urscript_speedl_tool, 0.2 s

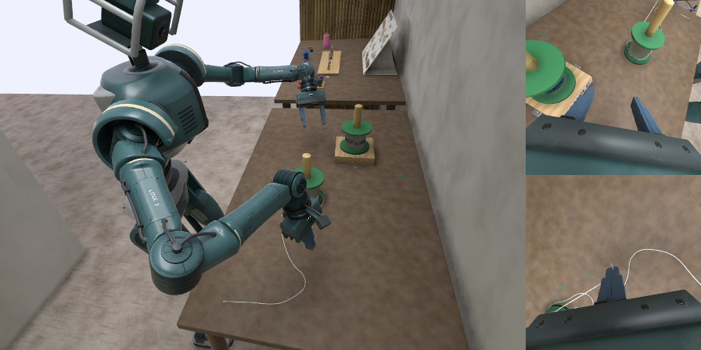R 63 659 529, 22 97 -6, -61 9 -79, 0. L 145 614 1087, 7 74 -67, -99 -1 -11, 65. Base. Camera 765, -6 62 78, 100 9 0

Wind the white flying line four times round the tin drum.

speedl(in_tool([0.032, 0.235, -0.058, -0.10, 0.05, 0.18]), a=5) # right
rq_move(254) # right
speedl(in_tool([0.000, 0.000, 0.000, 0.00, 0.00, 0.00]), a=5) # left
rq_move(103) # left
set_base([0.000, 0.000, 0.00])
